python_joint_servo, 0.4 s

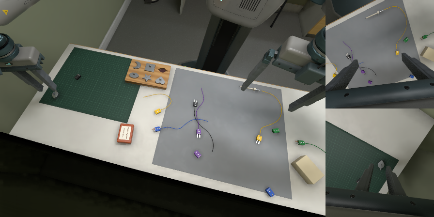R joints 88 43 -82 54 -95 94 -24, 748 -474 857, 0 0 -100, 57 -82 0, 36. L joints 85 42 -59 124 -78 115 -97, 479 208 970, 0 0 -100, 0 100 0, 128. Torso joints 585. Base. Camera 828 38 1359, -38 -18 -91, -48 88 3
right.servo_j([1.538, 0.743, -1.430, 0.935, -1.662, 1.649, -0.425])
right.gripper.move(0.036)
left.servo_j([1.475, 0.730, -1.036, 2.159, -1.361, 1.999, -1.687])
left.gripper.move(0.128)
torso.move(0.585)
base.move(0.000, 0.000, 0.000)

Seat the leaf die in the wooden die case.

right.servo_j([1.537, 0.743, -1.430, 0.933, -1.662, 1.648, -0.426])
left.servo_j([1.476, 0.728, -1.037, 2.158, -1.361, 1.999, -1.686])
